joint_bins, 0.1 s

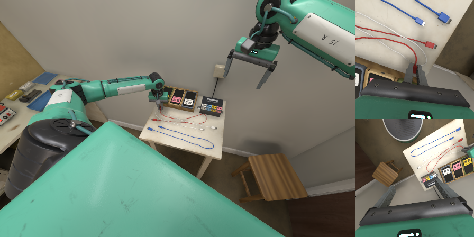R joints 98 7 -80 83 -84 102 -103, 574 68 1211, 0 0 -100, 0 100 0, 110. L joints 39 64 -56 96 69 -79 59, 530 451 856, 0 -1 -100, -51 86 -1, 11. Torso joints 726. Camera 117 43 1508, 50 33 -81, 55 -84 0

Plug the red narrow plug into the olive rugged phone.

128 128 128 128 128 128 128 255 129 127 127 125 128 129 114 0 128
